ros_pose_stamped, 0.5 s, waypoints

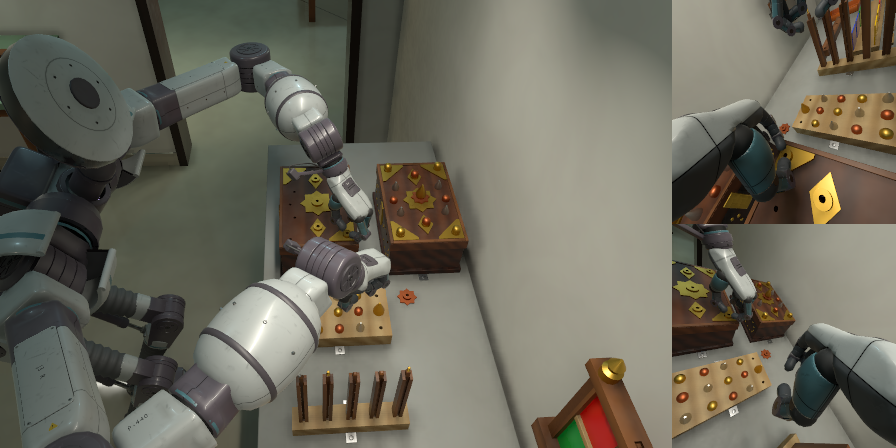R 699 -215 241, 0 0 -100, 78 63 0, 13, tips 24 34 133, 26 82 135, 9 54 93. L 699 43 143, 0 0 -100, -73 68 0, 7, tips 25 -38 134, 29 -73 136, 9 -56 78. Base. Camera 587 -807 1130, 6 66 -74, 100 -6 2
right_pose: {position: {x: 0.6992, y: -0.2147, z: 0.2414}, orientation: {x: 0.430, y: 0.903, z: 0.001, w: 0.000}}
right_gripper: {position: 0.0133}
right_thumb: {thumb_x: 0.0242, thumb_y: 0.0344, thumb_z: 0.1331}
right_index: {index_x: 0.0259, index_y: 0.0817, index_z: 0.1349}
right_middle: {middle_x: 0.0087, middle_y: 0.0544, middle_z: 0.0928}
left_pose: {position: {x: 0.6987, y: 0.0435, z: 0.1428}, orientation: {x: 0.398, y: -0.918, z: -0.002, w: 0.000}}
left_gripper: {position: 0.0067}
left_thumb: {thumb_x: 0.0251, thumb_y: -0.0376, thumb_z: 0.1339}
left_index: {index_x: 0.0285, index_y: -0.0733, index_z: 0.1361}
left_middle: {middle_x: 0.0090, middle_y: -0.0560, middle_z: 0.0783}
base: {forward: 0.0000, left: 0.0000, turn_left: 0.000}

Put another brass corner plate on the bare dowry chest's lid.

right_pose: {position: {x: 0.6991, y: -0.2148, z: 0.2413}, orientation: {x: 0.430, y: 0.903, z: 0.001, w: 0.000}}
right_gripper: {position: 0.0134}
right_thumb: {thumb_x: 0.0249, thumb_y: 0.0339, thumb_z: 0.1332}
right_index: {index_x: 0.0259, index_y: 0.0818, index_z: 0.1349}
right_middle: {middle_x: 0.0087, middle_y: 0.0544, middle_z: 0.0929}
left_pose: {position: {x: 0.6997, y: 0.0428, z: 0.1363}, orientation: {x: 0.398, y: -0.917, z: -0.002, w: 0.001}}
left_gripper: {position: 0.0000}
left_thumb: {thumb_x: 0.0261, thumb_y: -0.0445, thumb_z: 0.1308}
left_index: {index_x: 0.0285, index_y: -0.0673, index_z: 0.1330}
left_middle: {middle_x: 0.0090, middle_y: -0.0561, middle_z: 0.0786}
base: {forward: 0.0000, left: 0.0001, turn_left: 0.000}
